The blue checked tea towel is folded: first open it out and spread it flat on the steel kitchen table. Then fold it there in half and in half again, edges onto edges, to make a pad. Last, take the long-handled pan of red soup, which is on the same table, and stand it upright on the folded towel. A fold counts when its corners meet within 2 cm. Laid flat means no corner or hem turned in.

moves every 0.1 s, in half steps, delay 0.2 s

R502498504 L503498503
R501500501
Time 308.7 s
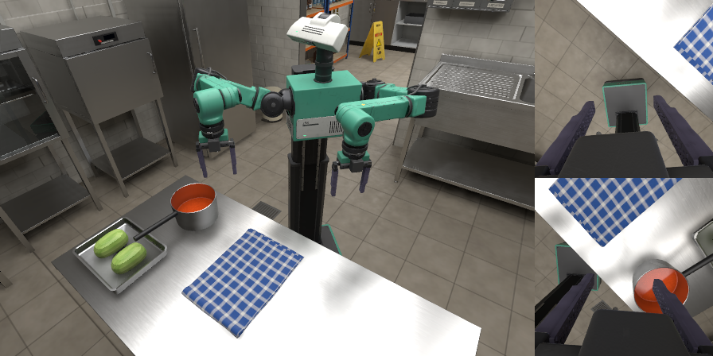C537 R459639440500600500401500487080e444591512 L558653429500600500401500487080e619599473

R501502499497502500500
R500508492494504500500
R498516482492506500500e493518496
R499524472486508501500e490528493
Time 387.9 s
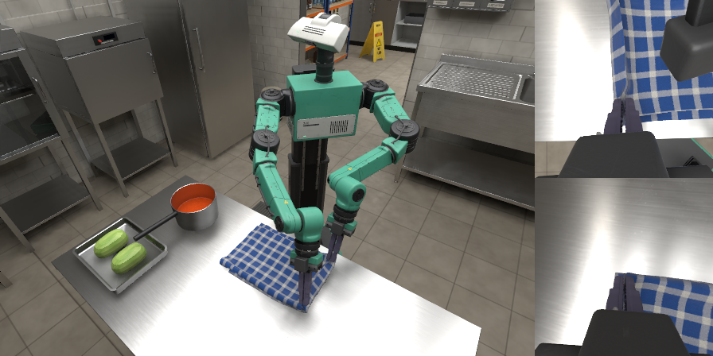C537 R520697362494586450415522547002e494624456 L544697398479593470418499557003e609627469

R529512483481494494500 L529514483
R521506489486496495500 L524508489500498500500
R513502495491498497500 L515504495
R504500501496500499500
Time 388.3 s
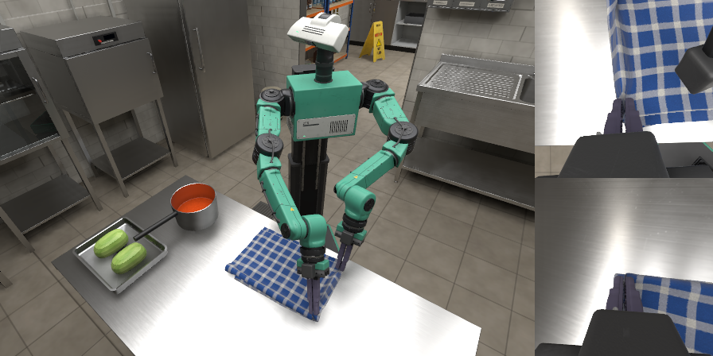C537 R527701358500578438414532541002e497628456 L551701394479593470418500557004e608629470

L503502503
hold
hold
R495490506501500501500 L499494507
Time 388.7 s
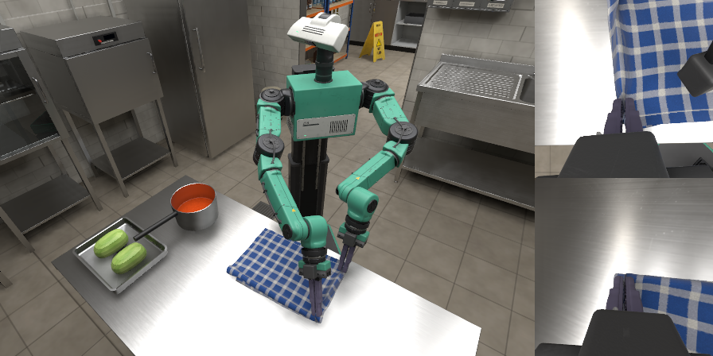C537 R528701357501577436415534540002e497629456 L552701393479593470417499556004e608630470

R490482510506502503500 L492482512
R481466518514504505500 L481466518500500500500
R471452525520504508500 L470448524
R462438533527506509500 L460434531497500500500
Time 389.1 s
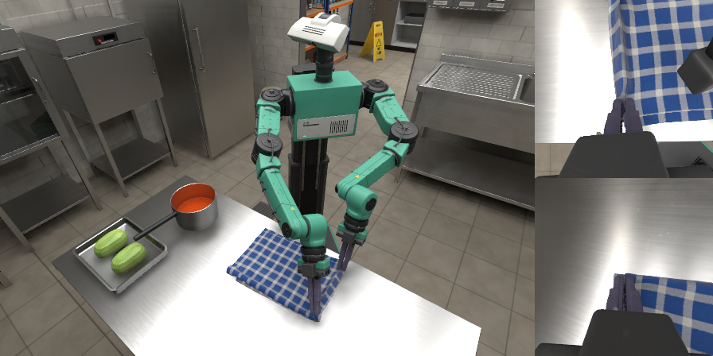C537 R526699358499579439415532542002e496628456 L551699394479593470417500556003e609629470

R455430537529508510500 L453424536e498466496
R445420542526506510500 L446416540502502504500e490460493
R441412546522504509500 L441412543503504508500e487464493
R435408549519506506500 L437410545505504510500
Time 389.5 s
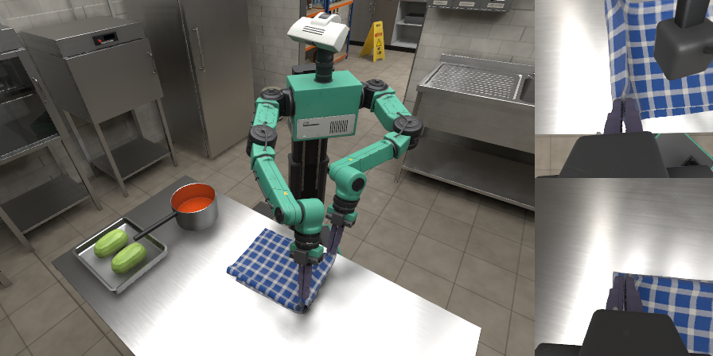C537 R517686364492589454415518550002e492620456 L541685400479593469417500556003e610623469

R432408549517506508500 L435410546506504508500
R432408549517504508500 L434410548506504508500
R435408549517504508500 L435410549505506510500e469460498
R435408549517506508500 L437410548506506511500
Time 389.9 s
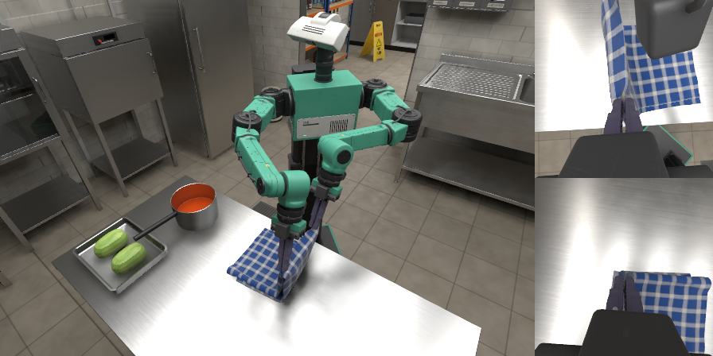C537 R503667373485593466416507554002e482609458 L527666410472592473419493559003e607616468

R437408550517506508500 L438410546506504511500
R437408550517504508500 L437410548505504510500
R435412549517504508500 L437414548505504510500
R441422546512504508500 L442426542506506511500
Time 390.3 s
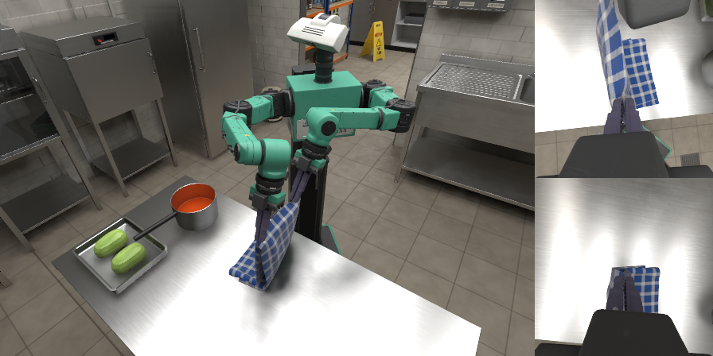C537 R491650382481595476418498557002e475601463 L515649418465591477422485561004e600608468

R449434540509504508500 L449438537506506511500
R453442536506502508500 L455444534505506513500
R453446536504502507500 L457446534505506513500
R456450536504502507500 L456452536505506513500e469480510
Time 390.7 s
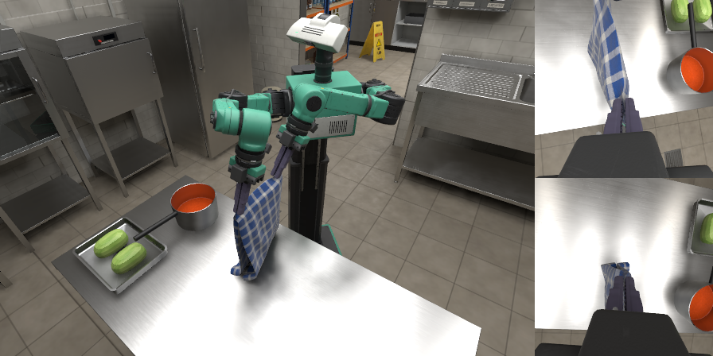C537 R476632392475596486420488559002e472594467 L500631428457589483426476563004e591602470

R456458536503502506500 L456460536506504511500
R463472531503502506500 L463472528505504510500
R468486525 L470484524503504508500
R474492522503502503500 L475492521503502506500
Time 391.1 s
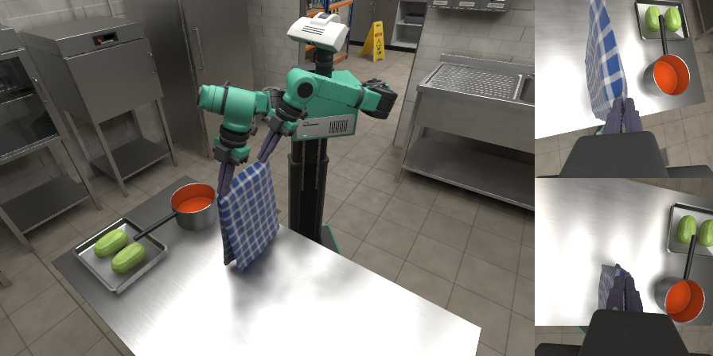C537 R466622399471595488421483559002e468590471 L491622435450586489430468564004e584597472

R475492521503502503500 L477492519503502506500
R478492521502500504500 L478494521503504506500
R482494519502500504500 L479494519503504506500
R486496515 L486496515502502504500
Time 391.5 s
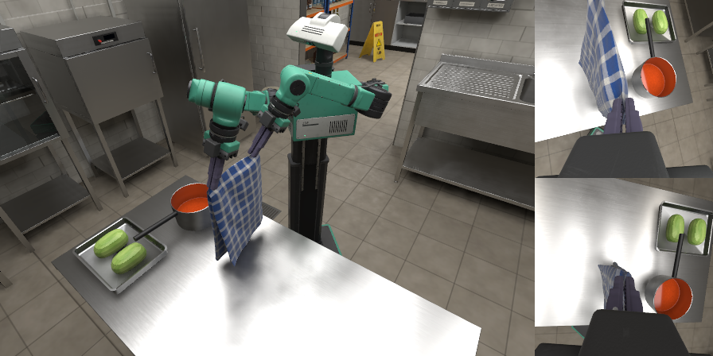C537 R460621403469595491422481560002e464590474 L484620439446584492433464565004e580597474

R493496510 L495496509
L500498506
hold
R503498503
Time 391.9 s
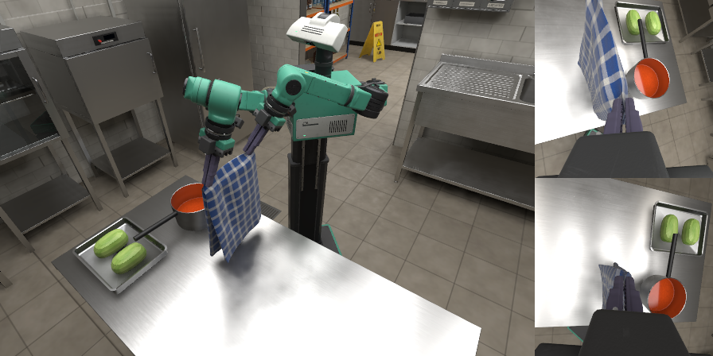C537 R457620405468594491422479559002e462590476 L481620441445583493435462565004e578597474

hold
hold
hold
hold
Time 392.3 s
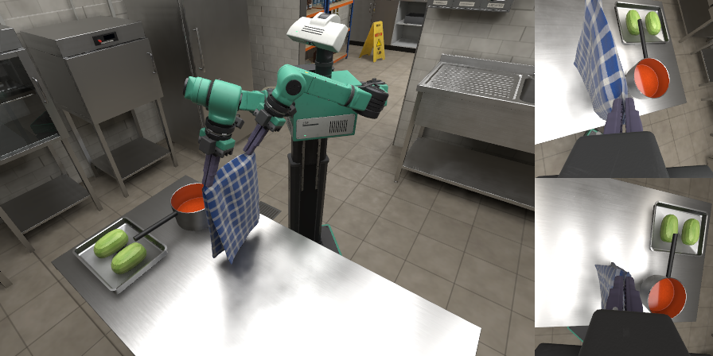C537 R457620405468594491422479559002e462590476 L482620441444583493435462565004e578597474

L503498506
hold
R503496506
hold
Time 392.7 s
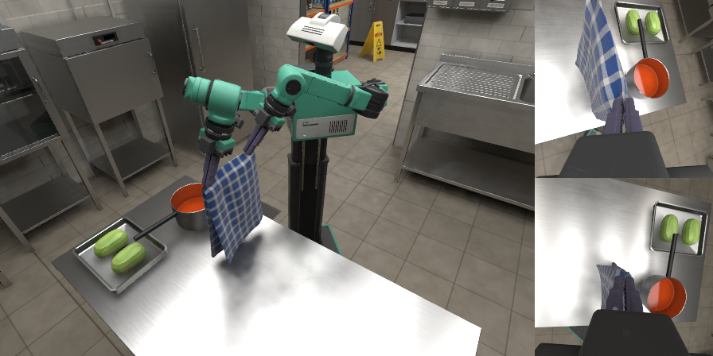C537 R457620405468594491422479559002e462590476 L481620441445583493435462565004e578597474

hold
hold
R503498503
hold
